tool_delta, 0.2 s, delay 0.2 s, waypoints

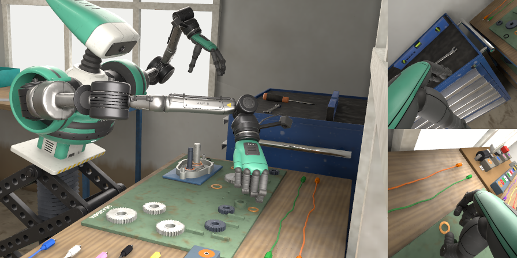R 160 387 953, 0 100 1, 10 1 -99, 20, tips 17 22 106, 17 71 108, 6 43 74, -10 41 66, -22 39 60. L 49 156 1608, 0 100 0, -92 0 39, 96, tips 15 12 123, 21 -106 124, 4 -106 125, -13 -107 122, -28 -104 102. Base. Camera 422, 1 23 97, 100 -5 0

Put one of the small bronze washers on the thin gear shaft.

R500501524500500500501t500499501i500500499m500500499r500500499l501501499 L500500500 B500500500
